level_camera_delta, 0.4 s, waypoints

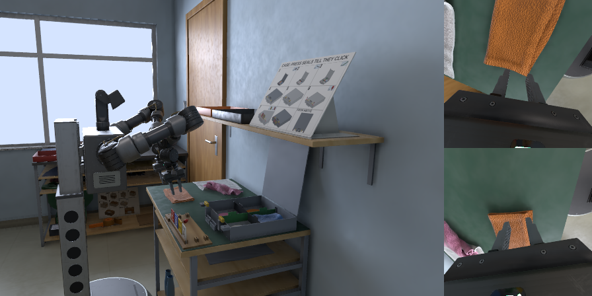R -240 531 1674, 16 98 13, -86 20 -47, 32. L -331 535 1888, 22 98 1, -86 19 -48, 35. Base. Camera 1381, 0 17 99, 100 -1 0

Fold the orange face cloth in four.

R527468468489449506500 L505483515494455508500 B500500500
